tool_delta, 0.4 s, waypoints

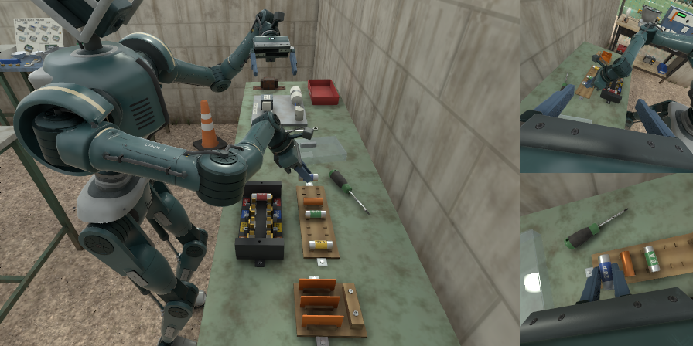R 130 540 695, 58 81 -1, -2 0 -100, 20. L 40 293 899, 9 50 -86, -99 -3 -13, 110. Camera 623, -1 61 80, 100 2 0

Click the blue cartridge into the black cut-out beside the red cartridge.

R414575428499500500480 L500500500
